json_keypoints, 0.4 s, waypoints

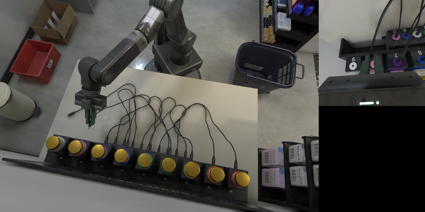R 350 -644 145, 52 -48 -71, 68 74 0, 10. Base. Camera 662 -495 882, -30 17 -94, 47 88 1
{"arm": {"points": [288.1, -587.0, 230.1, 340.1, -655.5, 145.1, 360.6, -633.3, 145.0]}, "base": [0.0, 0.0, 0.000]}

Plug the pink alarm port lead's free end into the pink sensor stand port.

{"arm": {"points": [307.2, -610.2, 244.8, 367.5, -671.0, 160.2, 380.1, -655.2, 160.2]}, "base": [0.0, 0.3, 0.000]}
